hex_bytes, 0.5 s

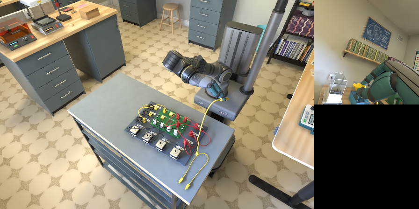R 189 450 440, 68 63 -38, 13 -61 -78, 1, tips 14 30 105, 14 49 106, 6 38 53. Base. Camera 1758, -4 73 68, 100 5 0

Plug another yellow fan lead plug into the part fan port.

AD587E633800800800FFC800800800800800800800800800800800800
